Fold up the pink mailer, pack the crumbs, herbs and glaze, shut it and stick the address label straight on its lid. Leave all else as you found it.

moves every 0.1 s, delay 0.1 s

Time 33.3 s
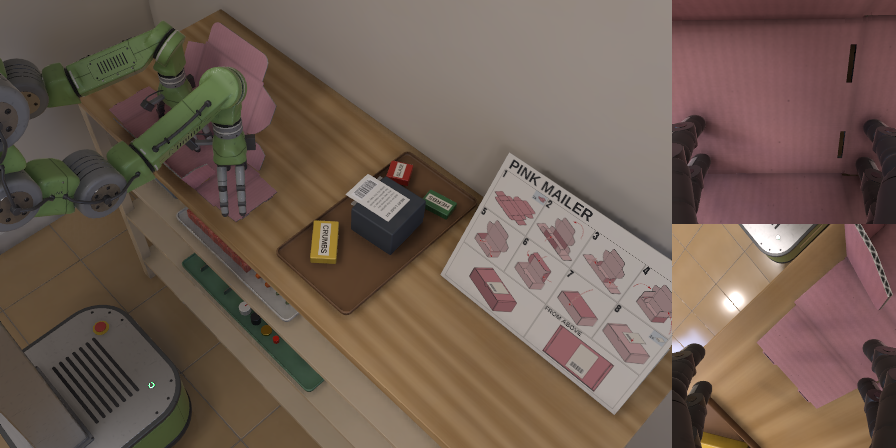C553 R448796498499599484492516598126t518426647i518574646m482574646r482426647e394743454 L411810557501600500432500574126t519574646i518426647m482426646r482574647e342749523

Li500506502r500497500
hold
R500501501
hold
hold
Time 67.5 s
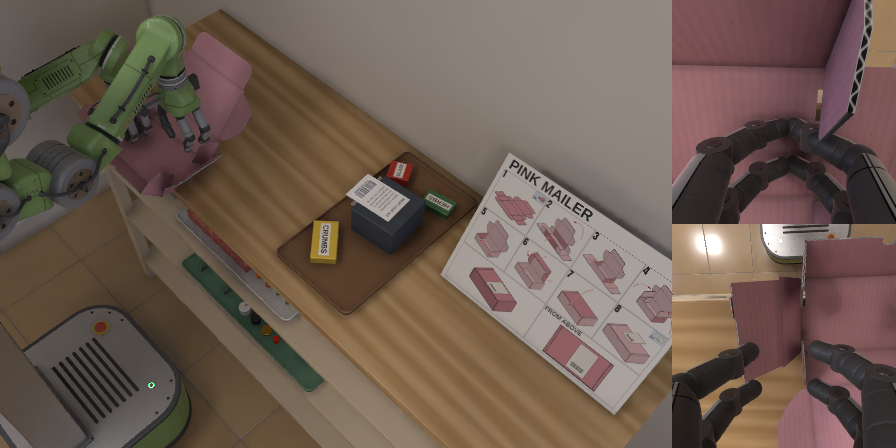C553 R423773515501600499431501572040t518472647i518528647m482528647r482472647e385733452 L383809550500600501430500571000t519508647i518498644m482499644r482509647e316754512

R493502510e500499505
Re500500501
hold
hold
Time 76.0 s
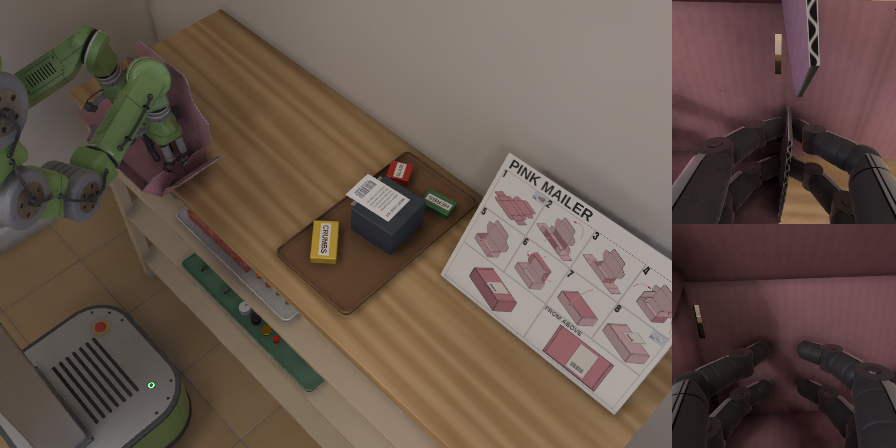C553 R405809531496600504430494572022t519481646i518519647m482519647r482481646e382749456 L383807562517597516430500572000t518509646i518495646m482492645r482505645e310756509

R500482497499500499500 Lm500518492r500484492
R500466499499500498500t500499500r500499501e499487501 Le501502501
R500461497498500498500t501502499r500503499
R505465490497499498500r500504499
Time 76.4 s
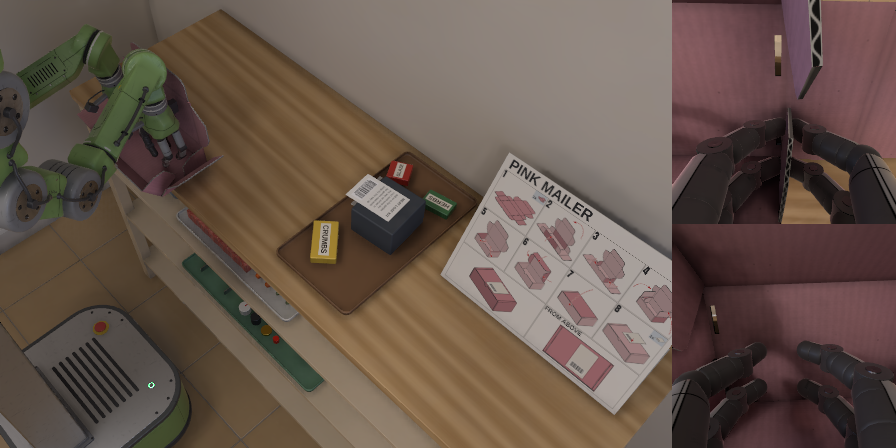C553 R405801530498600503430496572024t518478648i518519646m482519647r482476648e382747455 L383807562516598515430500572000t518509646i518496645m482493644r482506644e311756509

R511472483
R517484476t500501499r500502499
R521497471
R518514476
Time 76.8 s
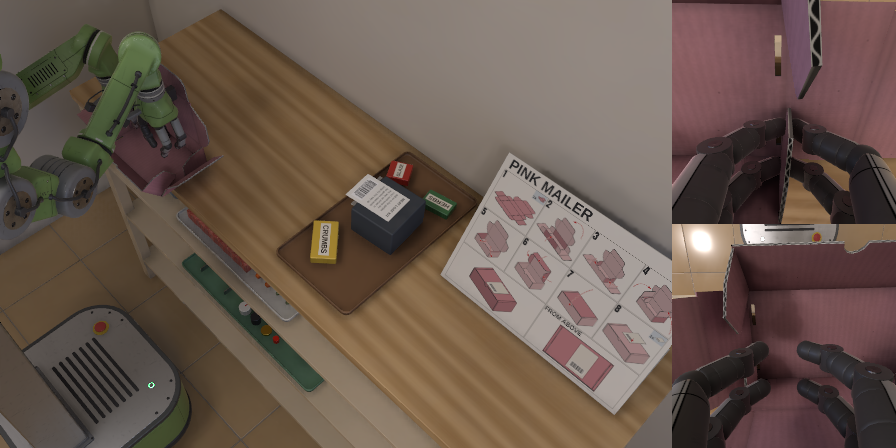C553 R409789522500600501430499571022t519481647i518519647m482519647r482480647e382742452 L383807562516598515430500572000t518509646i518496645m482493644r482506644e311756509

R512527485
R506530494
R502526499
R500515501
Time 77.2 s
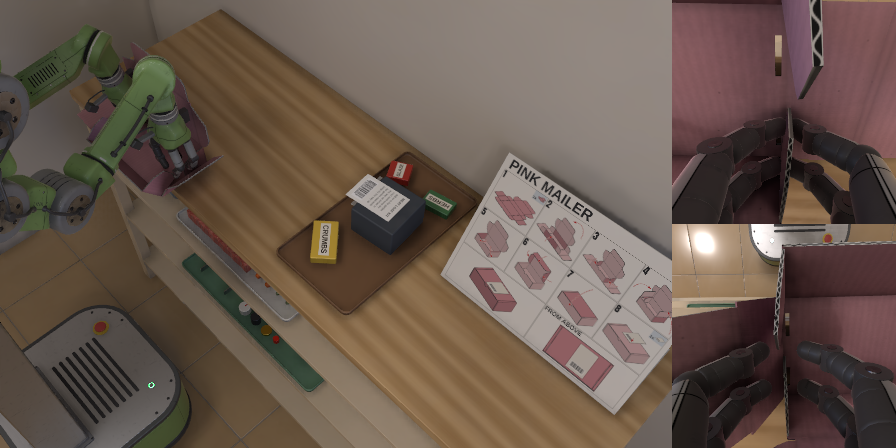C553 R415798515499600500430499571022t518481646i518519646m482519647r482481647e381746447 L383807562515598515430500572000t518509646i518496645m482493644r482506644e311756509

hold
hold
R500501500
Rt500502500i500497500m500497500r500503500
Rt500505500i500495500m500495500r500505500
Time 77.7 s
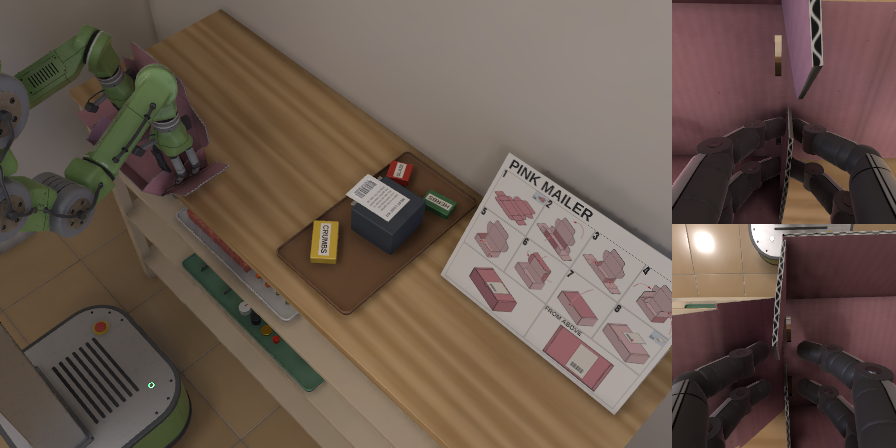C553 R415802515500600500430500571022t518481646i518519646m482519647r482481647e381747446 L383807562515598515430500572000t518509646i518496645m482493644r482506644e311756509

Rm500495500r500505500
Rt500505500i500495500m500495500r500505500
Rt500505500i500495500m500495500r500505500
Rt500505500i500495500m500495500r500505500
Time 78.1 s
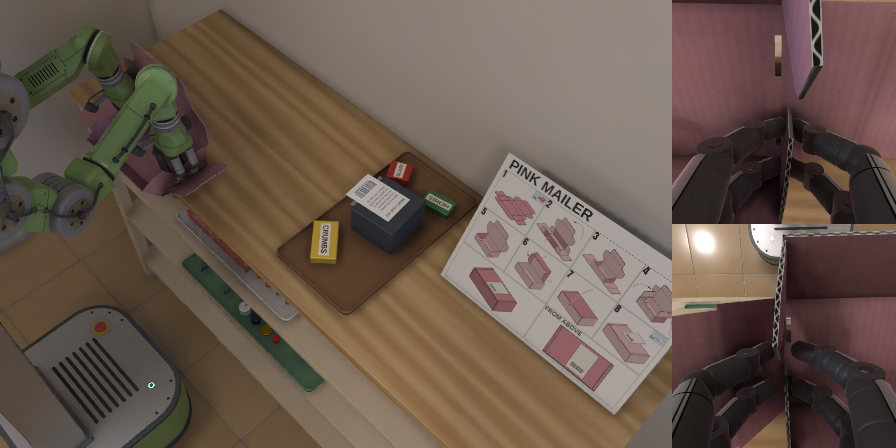C553 R415802515500600500430500571010t518487646i518513647m482513647r482487647e381747446 L383807562515598515430500572000t518509646i518496645m482493644r482506644e311756509

Rt500505500i500495500m500494500r500505500
Rt500505500i500495500m500494500r500505500
Rt500505500i500495500m500499500r500505500
Rt500503499i500495498m500494497r500505498
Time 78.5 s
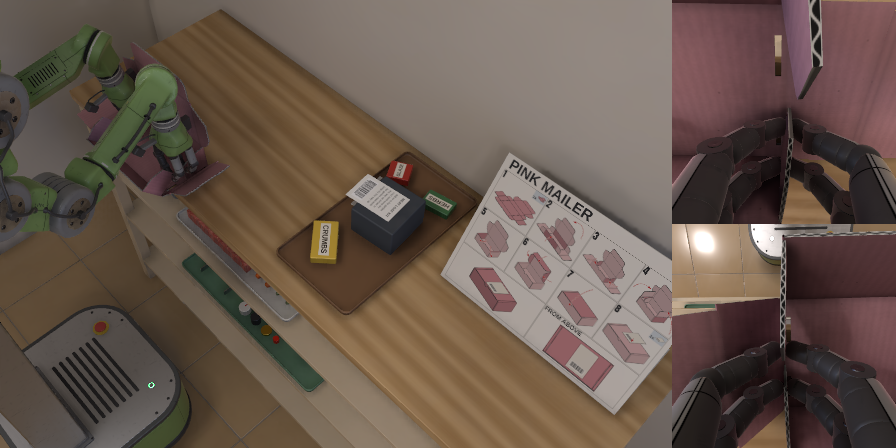C553 R415802515500600501430499571001t518492647i518509647m482509648r482492647e381747446 L383807562515598515430500572000t518509646i518496645m482493644r482506644e311756509

Rt500508495i500486492m500485492r500513493
Rt500514491i500478487m500477487r500520488
Rt500515491i500478487m500476487r500520488
R502502503i500479489m500477488
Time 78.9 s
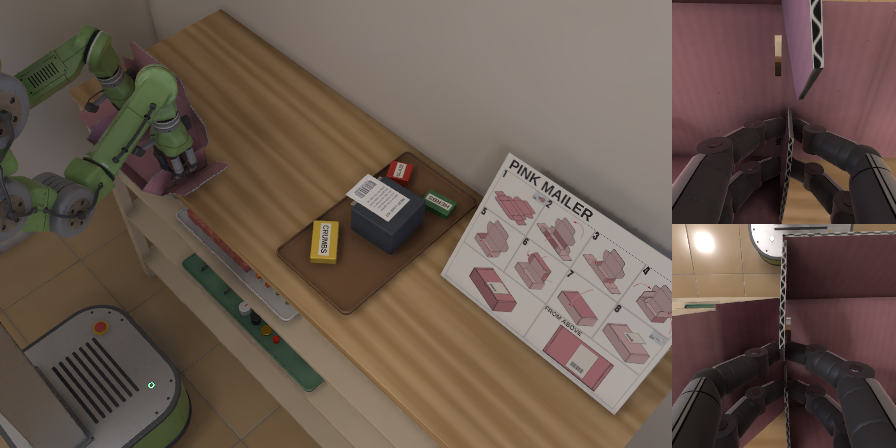C553 R415802515500600500430500571000t518493646i518507646m482508646r482494646e381747446 L383807562515598515430500572000t518509646i518496645m482493644r482506644e311756509

R503505504t500514493r500519490
R504507505
R504509505m500479489
R504512505499500500500
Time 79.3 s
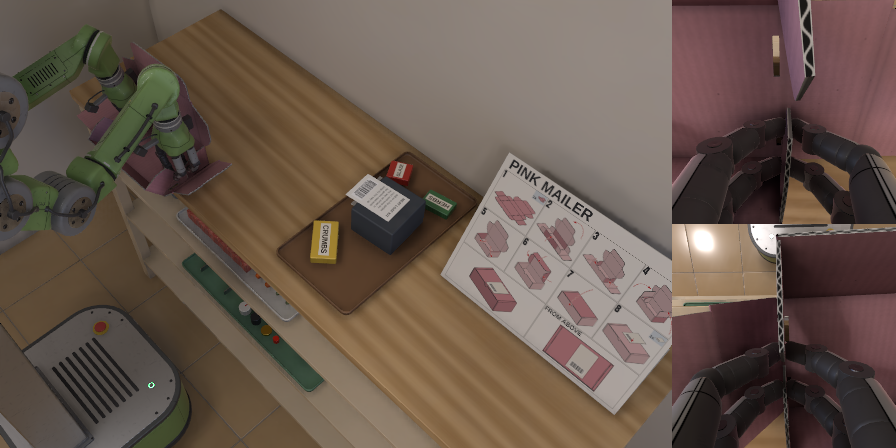C553 R416803516500600501430499571000t518493646i518507646m482507646r482494645e381747448 L383807562516598515430500572000t518509645i518495646m482493644r482506644e311756510

R504515505
R503516504
R502515503
hold
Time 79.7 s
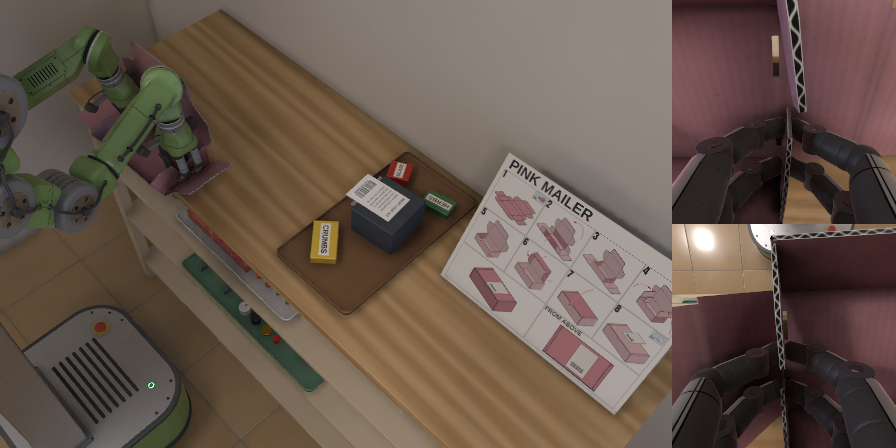C553 R417805517501600501430500571000t518493646i518507646m482506645r482493646e382748449 L383807562516598515430500572000t518509645i518495646m482493644r482506644e311756510

Rm500480490r500521489
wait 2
Rt500512494i500481490m500482492r500519491 Lt500494498i500509496m500509497r500491497
Rt500511495i500483491m500484493r500518492 Lt499500500i500501500m500501500r500499500
Ri500484492m500485494r500517493 Lt500501500i500499500m500499500r500501500
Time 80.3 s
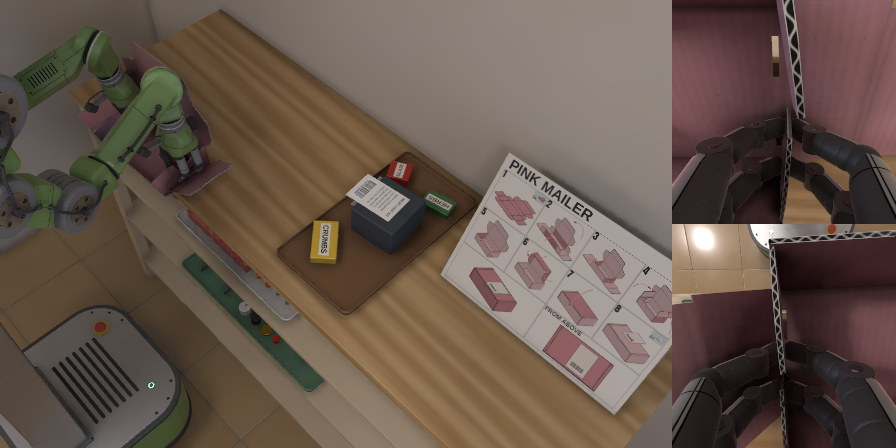C553 R417806518501600501430500571000t518493646i518507646m482505644r482492645e382748449 L383807562516598515430500572000t518509646i518495646m482493644r482506644e311756510

Rt500510495i500485492m500486494r500516493 Lt500502500i500499500m500499500r500501500
R501509500i500485493 Lt501502500i500498500m500498500r500502500
Ri500486493r500515493 Lt501504501i500497501m500498500r500502500
Rt501509496m500487495r500515494 Lt501510501i500486501m500491500r500508500
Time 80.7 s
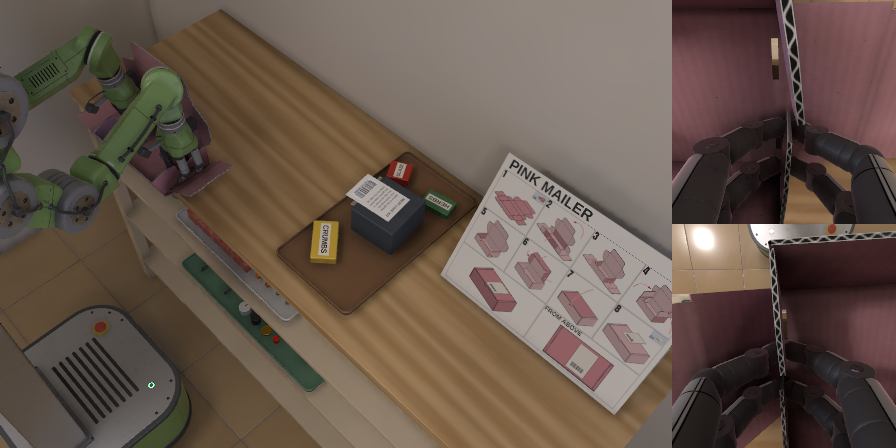C553 R417806518501600501430500571000t518493646i518507646m482506644r482492645e382748449 L383808562514598514430500572000t518510645i518494645m482491645r482509645e311756510

R500508500 Lt501512502i500484502m500491501r500508501
Lt501514503i500482503m500494502r500507502
Rt500509496r500514494 Lt501514504i500483503m500497501r500504501
L498502498498499501500t500514504i500484504m500499501
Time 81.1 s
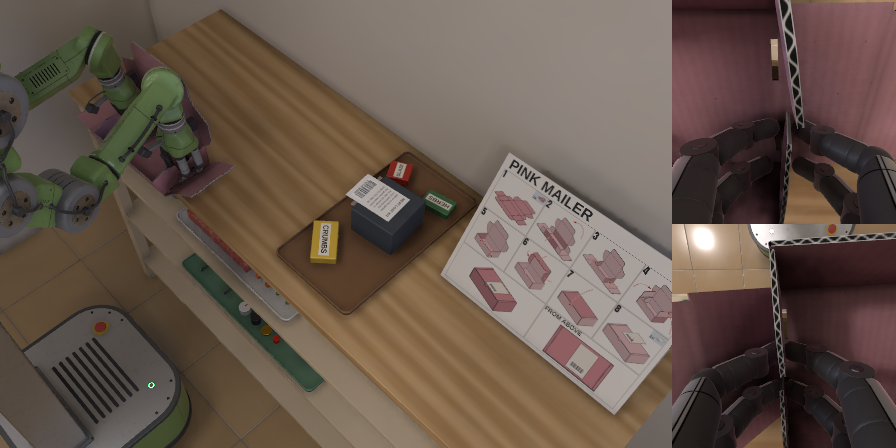C553 R417806518501600501430500571000t518493646i518507646m482506645r482492645e382748449 L383808562514598514430500572011t519514644i518487644m482482646r482516646e312756510

L497493496496497503500t500513504i500486503r500502500
L494487494495497505500t500503501i500497501m500501500r500499500
L490486491493499507500t500491498i500511498m500508498r500493498
L488491489492500508500t500486496i500519495m500513495r500487496
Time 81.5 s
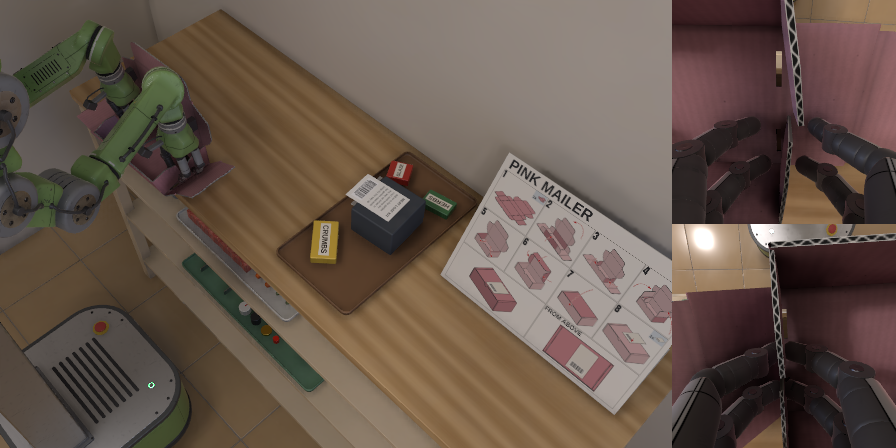C553 R417806518501600501430500571000t518493646i518507646m482506645r482492645e382748449 L381805560510599510428500569038t519527648i518473647m482482647r482518646e313755511

Ri500487494 L490495489494500507500t500496500i500503500m500498501r500503501
L493498492496500504500i500498501m500493502r500507502
hold
hold
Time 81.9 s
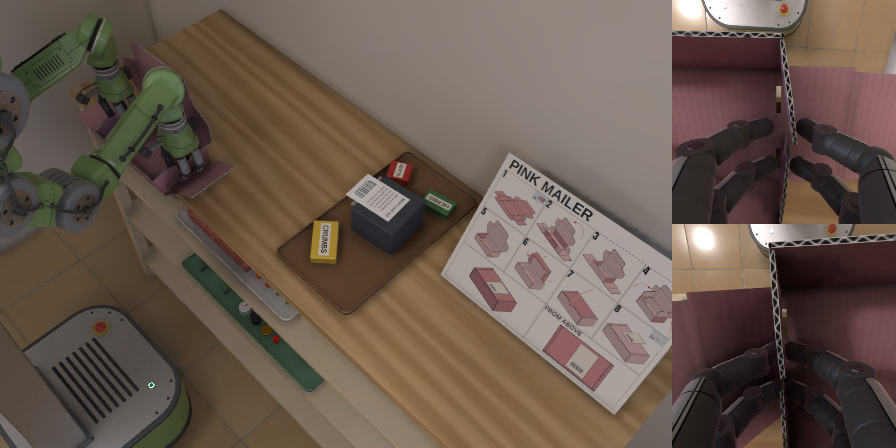C553 R417806518501600501430500571000t518493646i518507646m482506645r482492645e382748449 L376803556501600501428500569019t519518646i518482646m482485646r482516646e314754512

hold
Lt500495500i500504500m500505500r500496500
Lm500505500
Lt500495500m500505500r500495500
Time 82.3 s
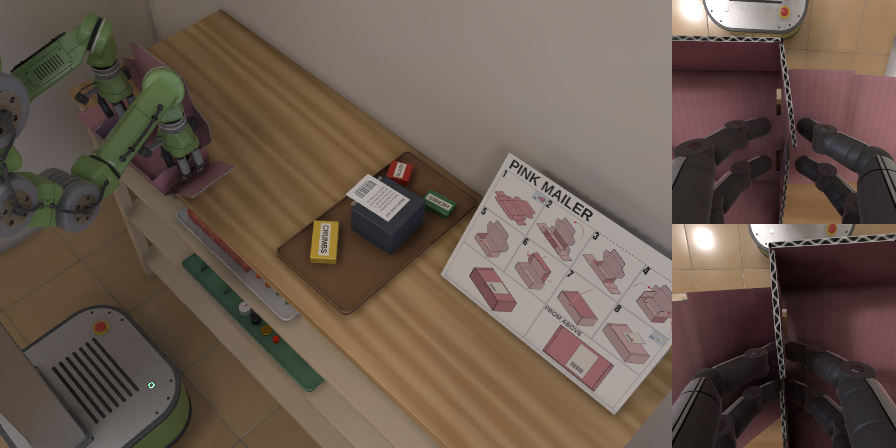C553 R417806518501600501430500571000t518493646i518507646m482506645r482492645e382748449 L376803555501600500428500569018t519516647i518483646m482484647r482517646e314753512

Lt500495500i500504500m500505500r500495500
Lt500495500m500505500r500495500
Lt500495500i500504501m500505500r500495500
Lt500495500i500504500m500505500r500495500
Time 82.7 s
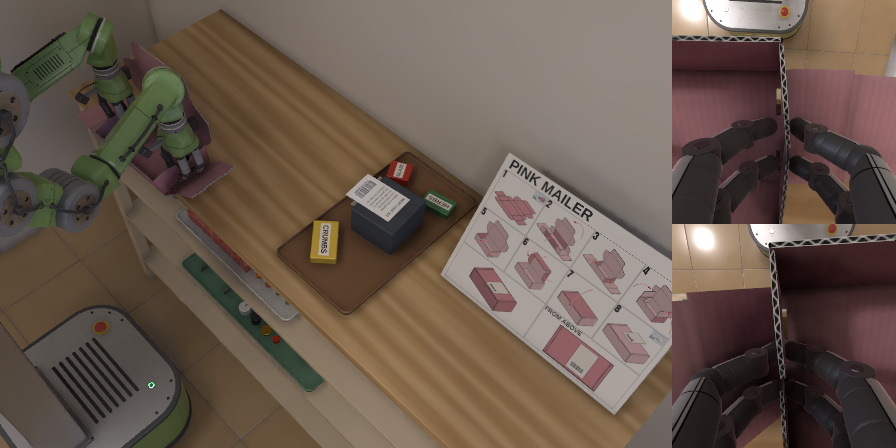C553 R417806518501600501430500571000t518493646i518507646m482506645r482492645e382748449 L376803555501600500428500569007t519510647i518487646m482489647r482511647e314753512

Lt500495500i500504500m500505500r500499500
Li500505500m500505500
Lt500499499i500501499m500501499r500498499
Lt500495498i500507497m500506497r500491497
Lt500491495i500512494m500511494r500485494
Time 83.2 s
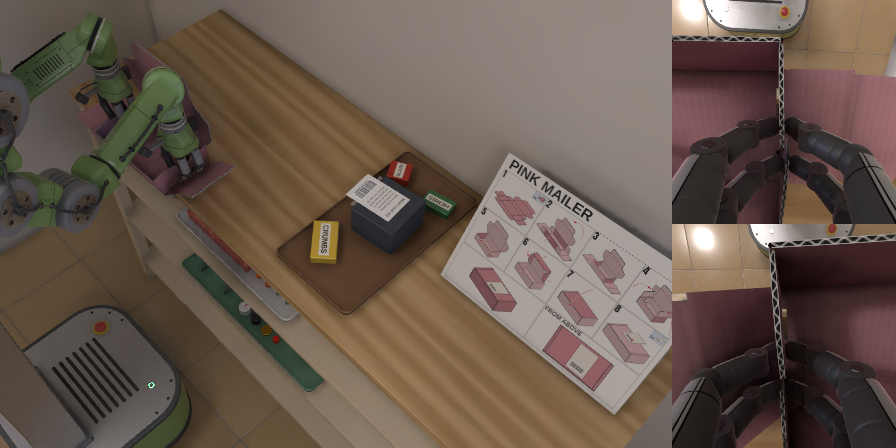C553 R417806518501600501430500571000t518493646i518507646m482506645r482492645e382748449 L376803555501600500428500569000t519506647i518490646m482494646r482510647e314753512

Lt500489495i500515493m500514493r500483492
Lr500484493
Rt500505498i500493497m500493497r500507497
Rt500499500i500499500m500499500r500501500 Lr500485493
Ri500501500m500501500r500499500
Rt500498500i500502500m500501500r500499500
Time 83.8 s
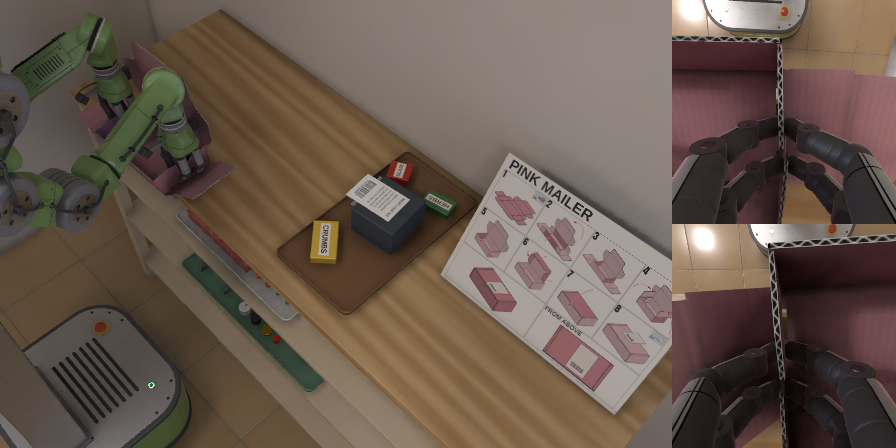C553 R417807518501600500430500571000t518492646i518507646m482507645r482491645e382748449 L376803556501600500428500569000t519505646i518491646m482494646r482508646e314753512

Rt500498500i500502500m500502500r500498500
Rt500497500i500503500m500502500r500497500
Rt500490500i500508500m500509500r500491500
Rt500489501i500508500m500508501r500489501
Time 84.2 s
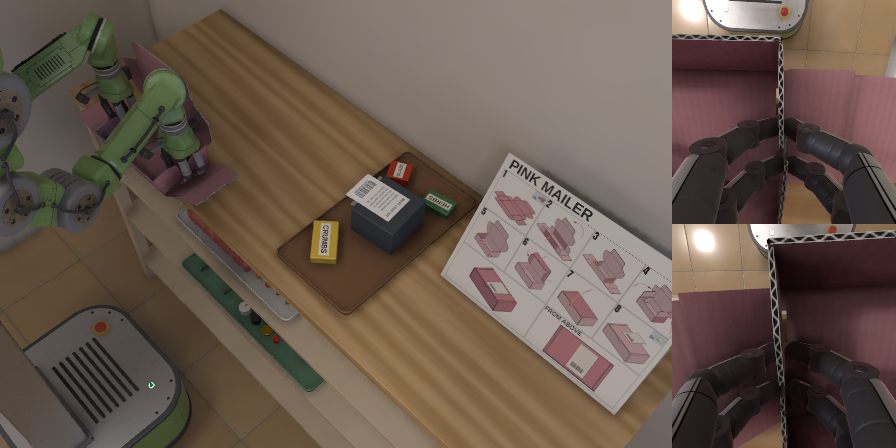C553 R417808518500600500430500571004t518490646i518510646m482509645r482490645e382748449 L376803556500600500428500569000t519505646i518491646m482494646r482508646e314754512

Rt500489501m500507501r500488502
Rt500491502r500490502
L500501500
Rt500497501i500499500m500499500r500498501 L500505500
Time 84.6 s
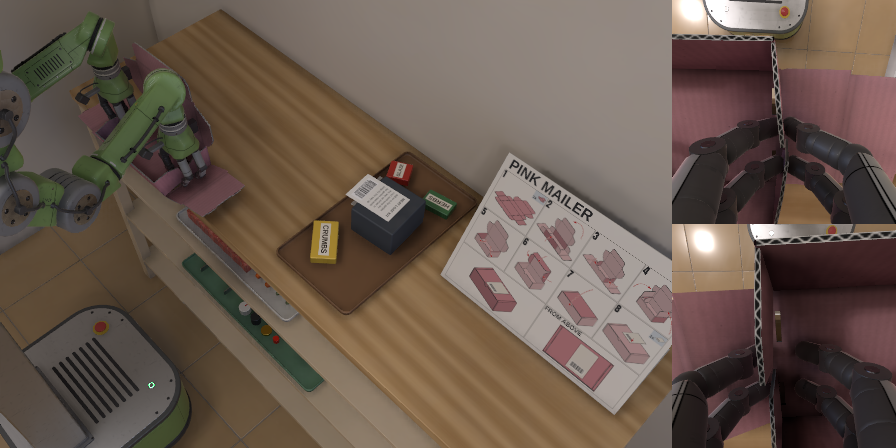C553 R417808518500600500430500571021t518481646i518517646m482517646r482479646e382748449 L377803556501600500428500570000t519505646i518491646m482494646r482508646e314753512

Rt500504499i500494498m500493498r500507498 L500508500
Rt500509497i500488496m500488496r500514496 L501511500
R501492500t500507498i500491497m500491497r500511497 L501514500499500501500
R502477501t500501500i500501500m500501500r500502500 L500516500
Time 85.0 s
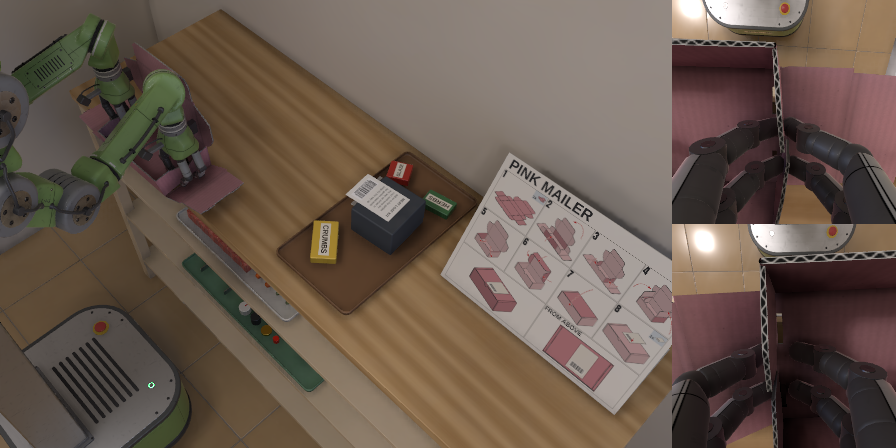C553 R417808517500600500430500571008t518486644i518510644m482509644r482486644e382748449 L377804556501600501428500569000t519505646i518491646m482495645r482508646e314754512

R502465501500499500500t500494502i500510503m500511503r500493502 L500516499
R501459499500498500500t500493502i500513503m500513503r500490503 L499516498
R502456497501498501500t500493501i500511502m500511502r500491502 L498515497
R505456495502499503500t500490501i500512501m500512501r500489501 L498515497
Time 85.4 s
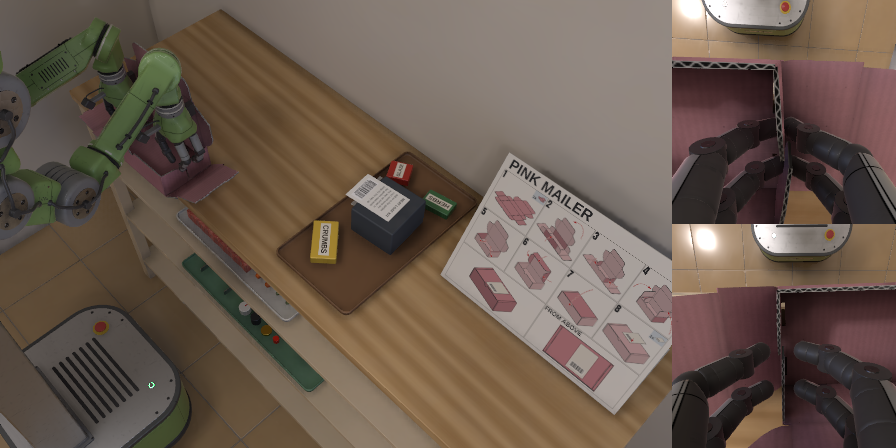C553 R418792517500600501428500570021t518481646i518518646m482518646r482481646e383745450 L378807557501600501428500569000t519505646i518491645m482495645r482508646e315754512

R509457493504499506500t500486501i500515501m500515501r500486501 L498516498
R513460491506500508500t500483500i500517500m500518500r500483500
R511471492506500506500t500483500i500518500m500519500r500482500
R506487497t500483500i500519500m500519500r500481500
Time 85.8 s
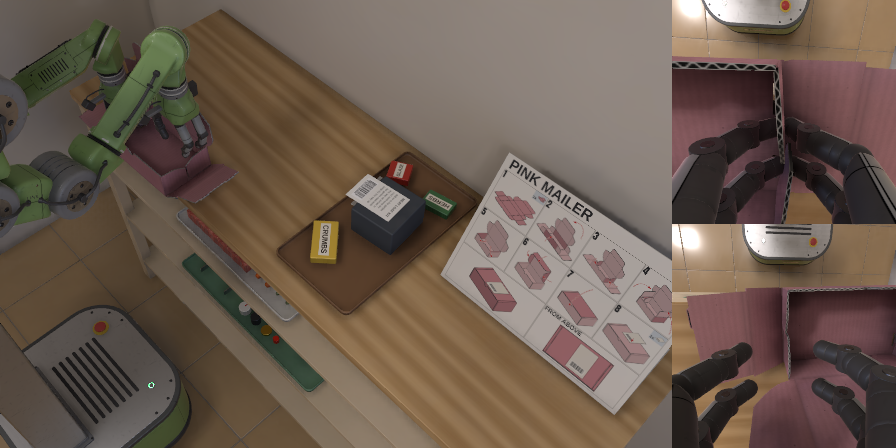C553 R422774514492599509429488569056t518463647i518535647m482535647r482465647e385737450 L378808557501600501428500569000t519505646i518492645m482495645r482509645e315754513

R502497500500500501500t500483500i500519500m500518500r500481500
Rt500487500i500514500m500514500r500485500
hold
hold
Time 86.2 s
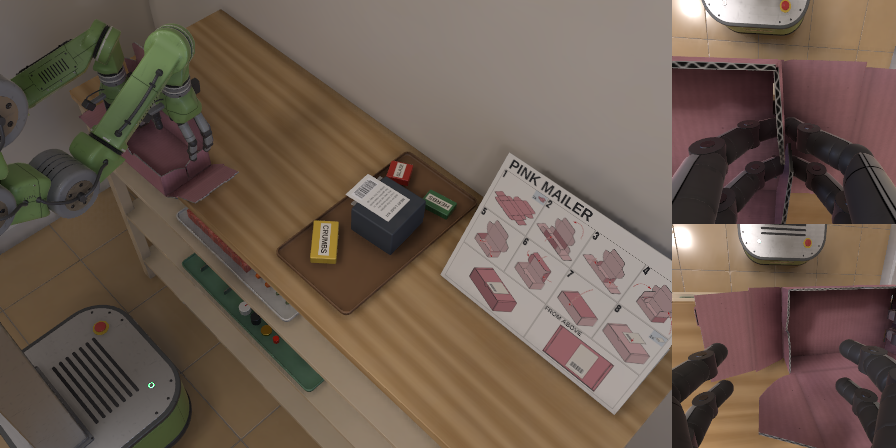C553 R422772513490599510429486569096t518444647i518556647m482556647r482444647e385736449 L378808557501600501428500569000t519505646i518492645m482495645r482509646e315754513

hold
R501501502
R501501503
R500501502
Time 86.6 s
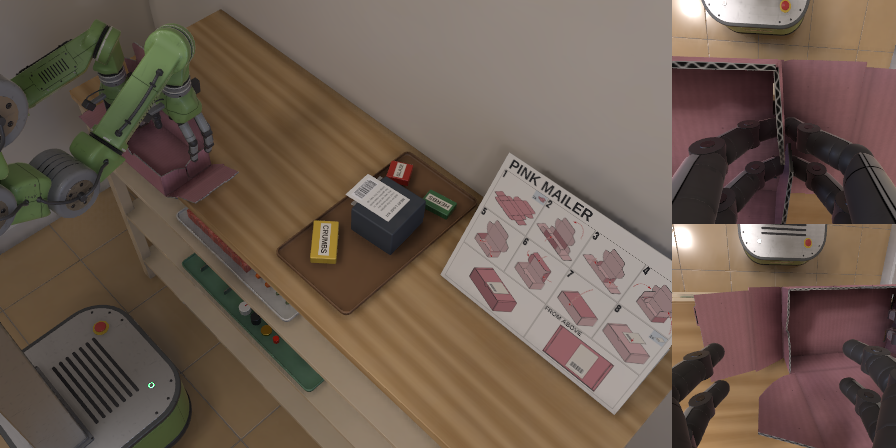C553 R422772513490599510429486569099t518443647i518557647m482558647r482442647e385736449 L378808557501600501428500569000t519505646i518492645m482495645r482509646e315755513

hold
hold
R511504491 L499512499t500488494i500517493m500517492r500481492
R522508481e501497493 Lt499480488i500528484m500528483r500470483e500502500
R528511474 L499512499t499474483i500535477m500535475r500462475
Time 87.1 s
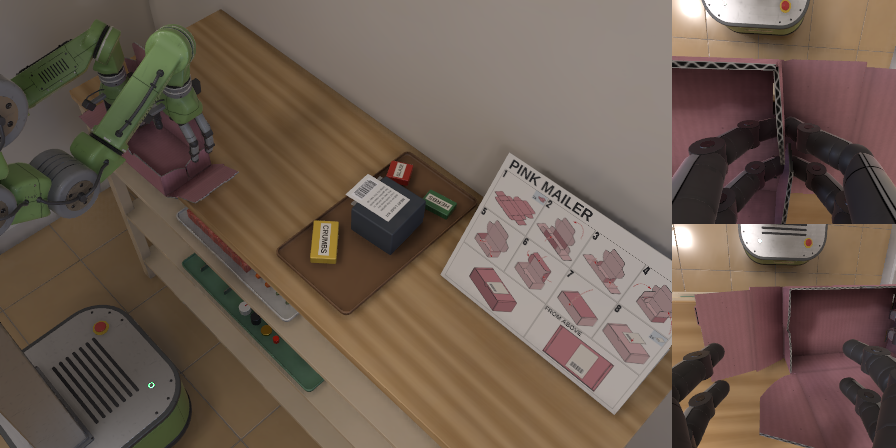C553 R424773512490599510428486568099t518443647i518557647m482558647r482442647e385736449 L379808557501600501428500569000t519505646i518492645m482495645r482509645e316754513

R531512471
R533513470 Li500536477m500535475
R533513470
R532513470
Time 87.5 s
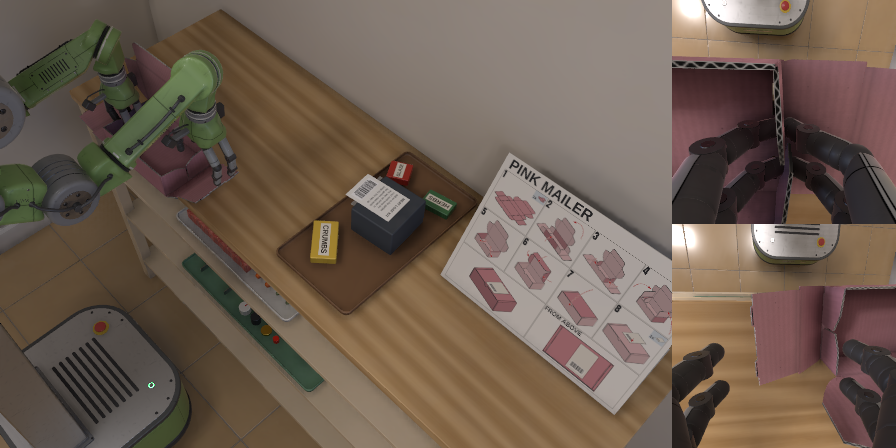C553 R437778499490599510429485568099t518443647i518557647m482558647r482442647e387736445 L378808557501600501428500569000t519504645i518492644m482496644r482508645e316755513

R532514471
R528521474
R523530479
R515538487
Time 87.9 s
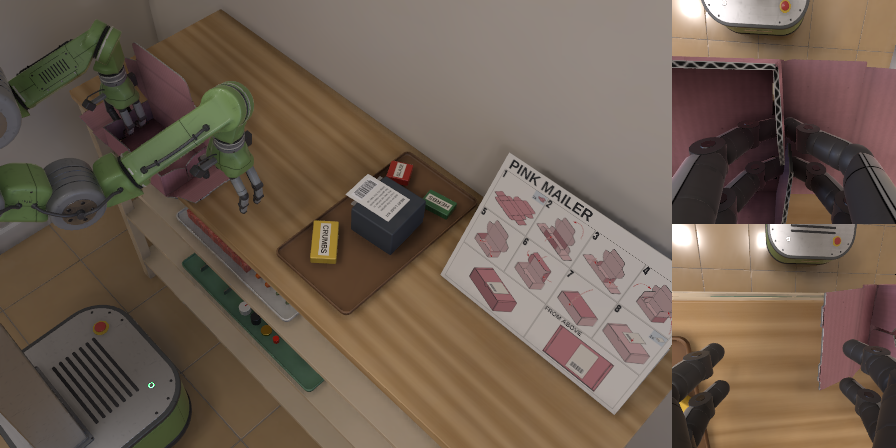C553 R450784486490599511429485568099t518443647i518557647m482558647r482442647e391737444 L378808557501600501428500569000t519504645i518492644m482496644r482508645e316755513

R507542495
R501541501
R498534505
R494519508500501500500
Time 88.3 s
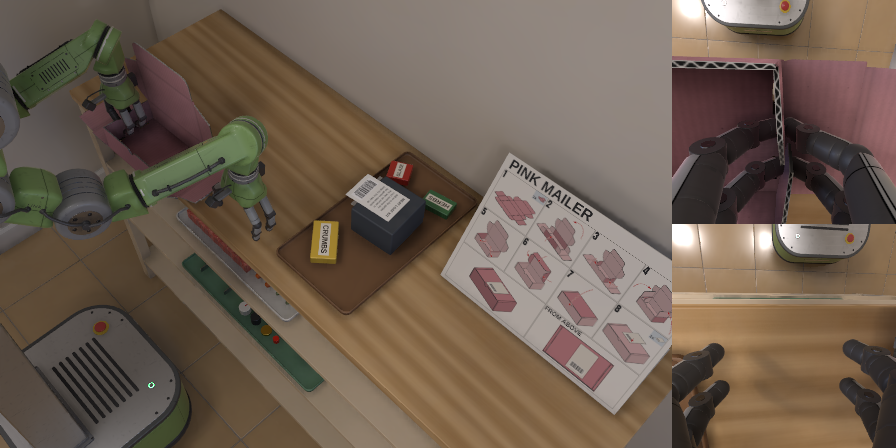C553 R454802482490599510429486568099t518443647i518557647m482558647r482442647e392744443 L379808557501600501428500569000t519504645i518492644m482496644r482508645e316755513

R491504510501501501500
R490494512504500504500
R489490512507500507500
R488487514508500508500
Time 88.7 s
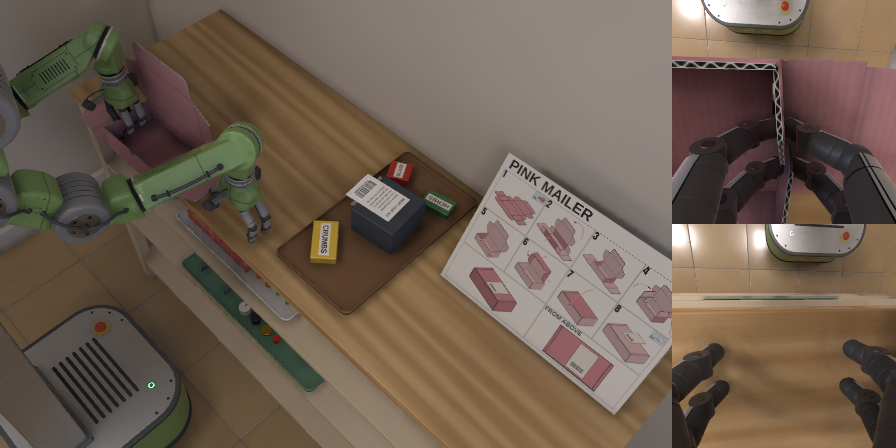C553 R450805486487598513429482568099t518443647i518557647m482558647r482442647e391745443 L378808557501600501428500569000t519504645i518492644m482496644r482508645e316755513

R486486516508500508500
R485486518508500508500
R484488518507500507500
R483488518504500505500
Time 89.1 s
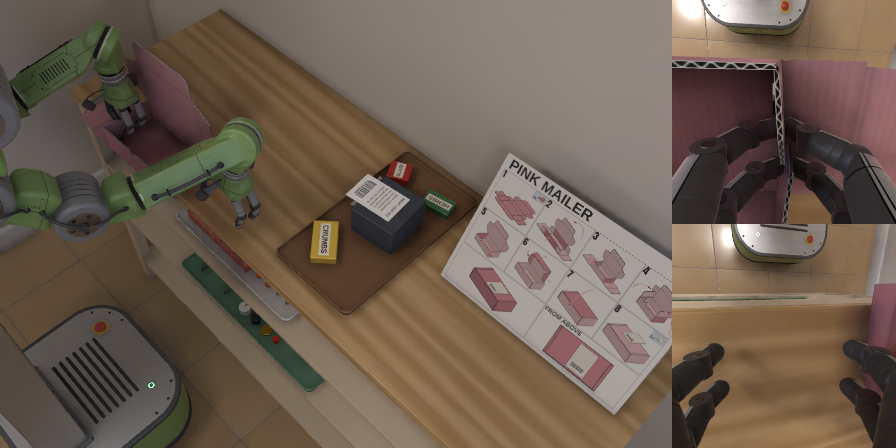C553 R444799493476594524433466565099t518443647i518557647m482558647r482442647e391744443 L379808557501600501428500569000t519504645i518492644m482496644r482508645e316755513

R483488518502500503500
R484488518
R484487518499500500500
R484491517i500501500
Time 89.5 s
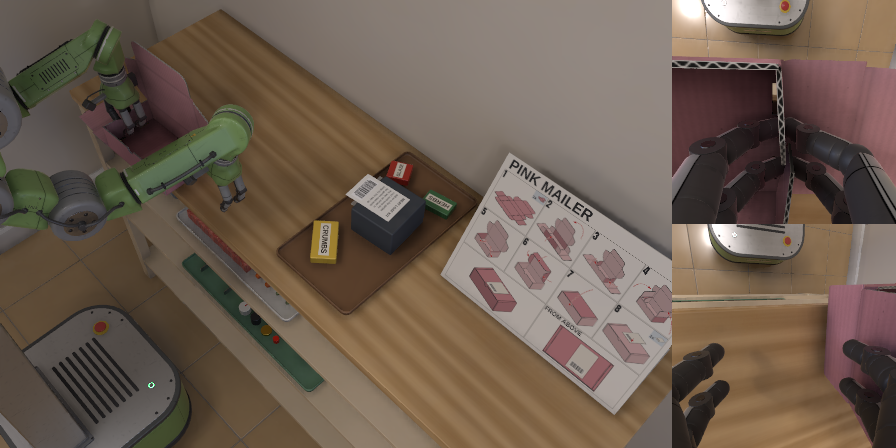C553 R437794499472592528434460564099t518443647i518557647m482558647r482442647e389744444 L378808557501600501428500569000t519504646i518492644m482496644r482508645e316755513

R485495517
R487497515499500499500m500501499
R489498513498499497500i500502499
R490501513m500502499
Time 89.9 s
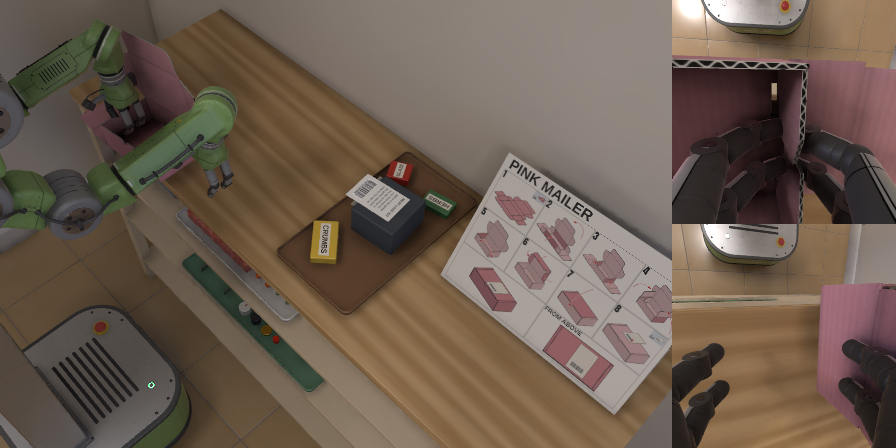C553 R429790507473593526434462565098t518443647i518557647m482557647r482442647e386744444 L378808557501600501428500569000t519505646i518493644m482497644r482509646e316755513

R490504512m500503499
R490508511i500505499m500505499
R490510511i500508499m500508499
R491509509i500511499m500511499
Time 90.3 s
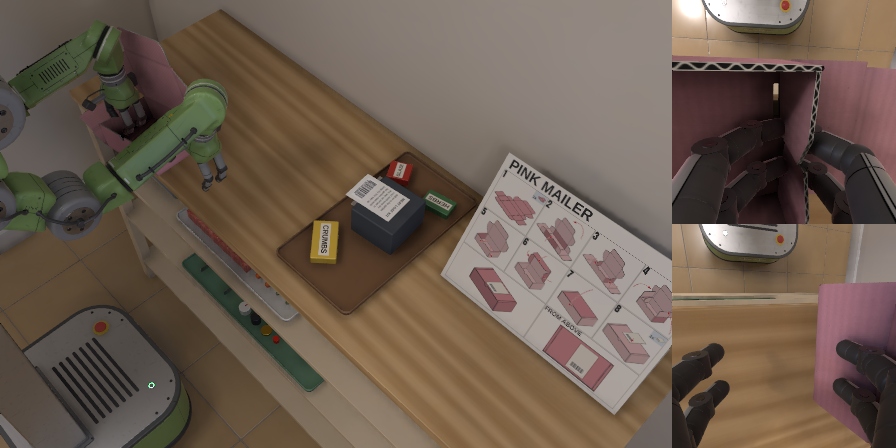C553 R426790510474593527433463564092t518442647i518551647m482551647r482442647e385745444 L379808557501600501428500569000t518507646i518494644m482497644r482510646e316755513

Ri500514499m500514499
R493505506497500499500i500518499m500518499
Ri500521499m500521498
Ri500523498m500523498
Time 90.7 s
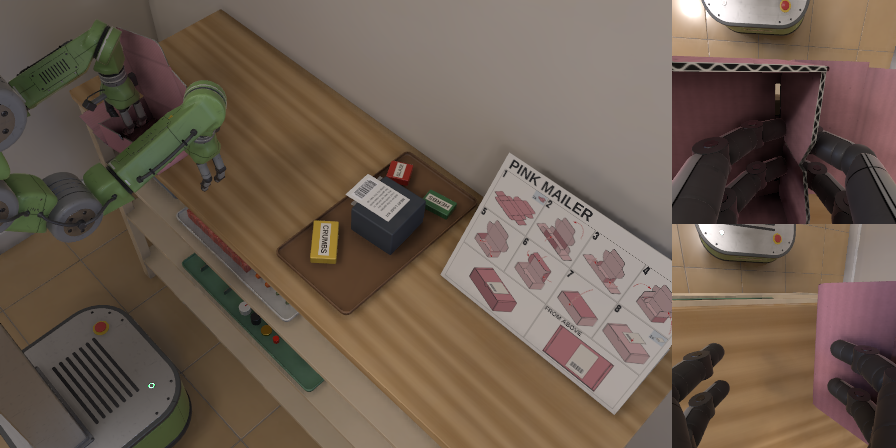C553 R425791511474593527433462564088t518442647i518547647m482547647r482442647e385745444 L379808557501600501428500569000t518507647i518495644m482497644r482509646e316755513

R494506506i500525497m500525497
Ri500526496m500526496
Ri500528495m500527495
Ri500529494m500529494
Ri500530493m500530493
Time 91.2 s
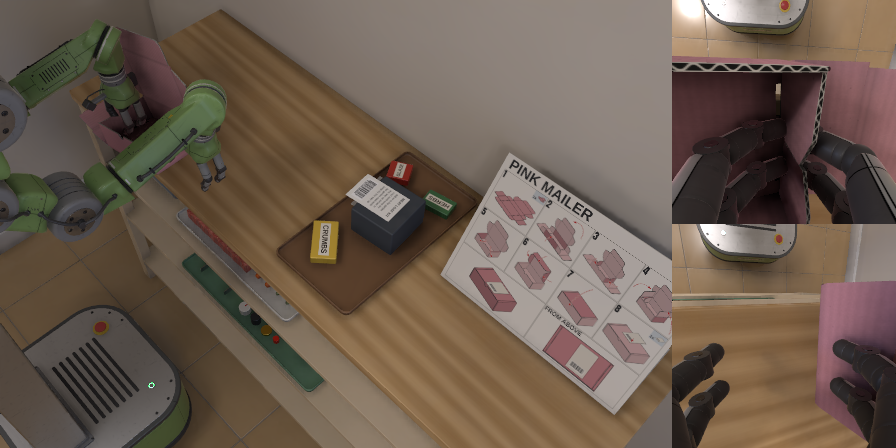C553 R426791511474593526433463565091t518442647i518549648m482549648r482442647e385745445 L379808557501600501428500569000t518507647i518495644m482497644r482510646e316755513

Ri500531493m500531493 Lt500471481i500532478m500534476r500461473
Ri500531492m500531492
Ri500531492m500530492
R492506506m500530492 L500511497
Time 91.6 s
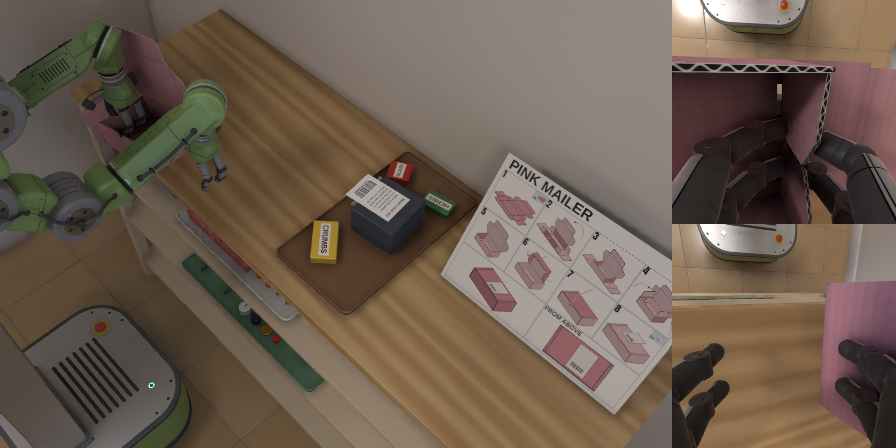C553 R426791511474593527433463565095t518443647i518554647m482554647r482442647e385745445 L378808557501600501428500569000t518509647i518496643m482497644r482510646e316755513

R496505502i500530492m500529492e498497499 Le500502499
R502503497m500529492
R506501493496500497500i500525492
R510499489494500495500t500503500i500509498m500508498r500501500
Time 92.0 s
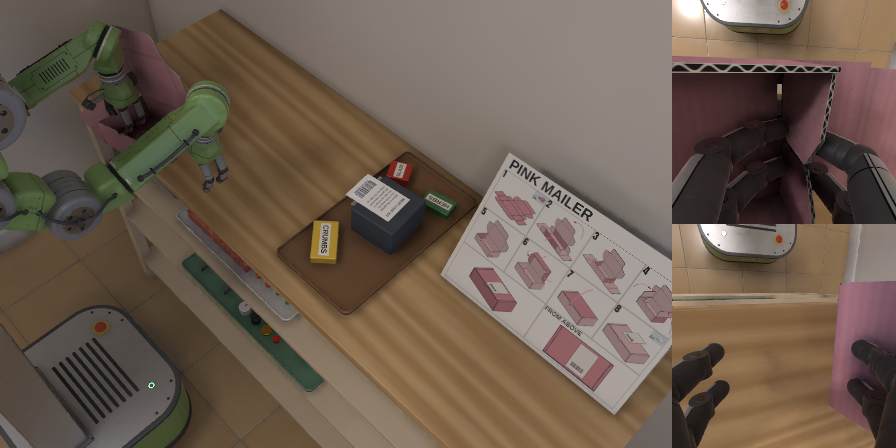C553 R427790509473593527433462564109t518443647i518568645m482568645r482442647e386744444 L378808557501600501428500569000t518509647i518497643m482497644r482510646e315755513

R514496486492499493500t500509500i500484503m500484503r500506500
R516493486491499491500t500510500i500479505m500479505r500511500
R515493487491500491500t500505500i500481503m500481503r500511500
R512494489491500491500t501500500i500485501m500485501r500510500
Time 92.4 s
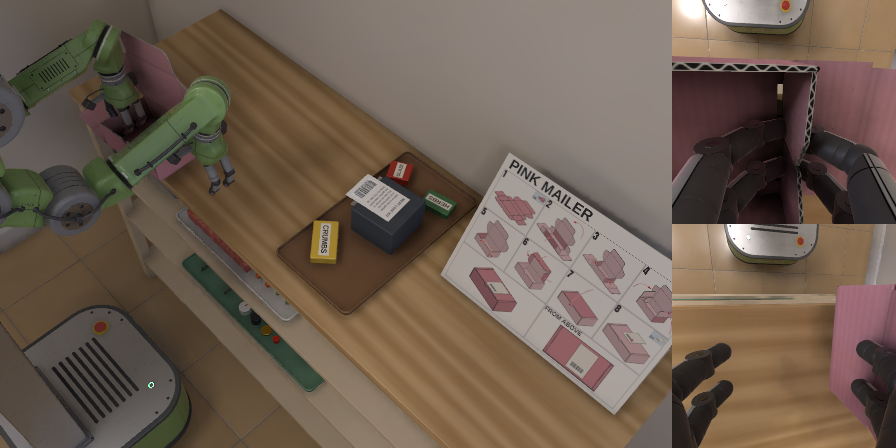C553 R433789504482597518430475567097t518450647i518564646m482563646r482447647e386742445 L378808557501600501428501569000t518508646i518496643m482497644r482509645e316755513

R509495492492500492500t500498500i500488500m500488500r500504500
R506496495493500493500t500500499i500489500m500489500r500503500
R504498498494500495500t500504500i500495500m500495500
R502498500496500496500t500501500i500499500m500499500
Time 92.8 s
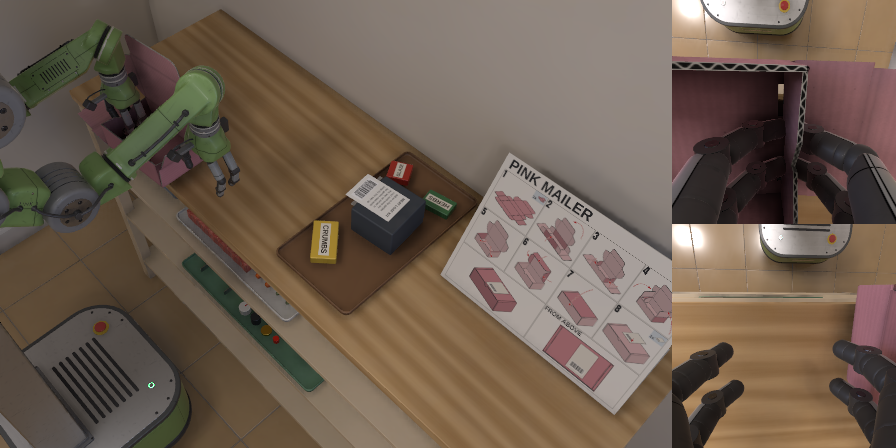C553 R437786499494600507428491569081t518450647i518547647m482547646r482455647e385740445 L379808557501600501428500569000t518507646i518496643m482497644r482509645e316755513

R501499501497500498500t500502500i500492500m500492500r500509499
Rt500499500i500498500m500498500r500501500
R500500501500500500500t500504500i500499500r500499500
Rt500504500
